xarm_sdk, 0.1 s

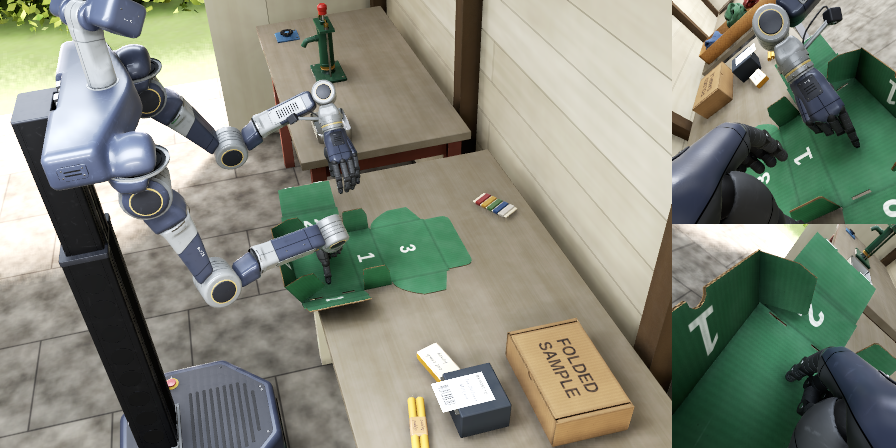R 454 -12 15, 1 1 -100, 4 100 1, 65, tips 18 -8 123, 16 100 126, 6 44 74, -10 40 66, -21 39 60. L 536 140 178, 0 -3 -100, -7 100 -3, 73, tips 15 -4 127, 21 -91 126, 4 -93 125, -12 -92 121, -27 -96 106. Base. Camera 256 -1456 1314, 13 77 -62, 97 -22 -8
right.set_servo_cartesian([453.8, -11.9, 14.7, 179.7, 0.4, 177.9])
right.set_gripper_position(572)
right.move_thumb(18.3, -8.0, 123.0)
right.move_index(15.7, 99.5, 125.5)
right.move_middle(6.2, 43.8, 74.1)
right.move_ring(-9.9, 40.1, 66.2)
right.move_little(-21.3, 39.1, 59.5)
left.set_servo_cartesian([535.6, 140.0, 178.1, -178.2, -0.4, -175.8])
left.set_gripper_position(649)
left.move_thumb(15.1, -3.5, 126.9)
left.move_index(20.7, -90.8, 125.7)
left.move_middle(3.8, -92.9, 125.2)
left.move_ring(-12.2, -92.2, 121.5)
left.move_little(-27.5, -95.7, 106.4)
base.move(0.0, 0.0, 0.0)

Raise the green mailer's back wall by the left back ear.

right.set_servo_cartesian([451.0, -13.3, 5.2, 181.1, 0.0, 178.0])
right.set_gripper_position(577)
right.move_thumb(18.7, -8.6, 122.9)
right.move_index(16.0, 99.7, 125.2)
right.move_middle(6.3, 43.8, 74.2)
right.move_ring(-9.9, 40.1, 66.3)
right.move_little(-20.5, 39.1, 59.5)
left.set_servo_cartesian([566.8, 126.1, 152.0, -179.0, 0.3, -178.3])
left.set_gripper_position(550)
left.move_thumb(15.2, -4.6, 124.7)
left.move_index(20.7, -79.9, 125.6)
left.move_middle(3.8, -80.6, 125.1)
left.move_ring(-12.2, -80.0, 121.4)
left.move_little(-27.6, -81.0, 109.0)
base.move(-0.1, -0.1, 0.0)
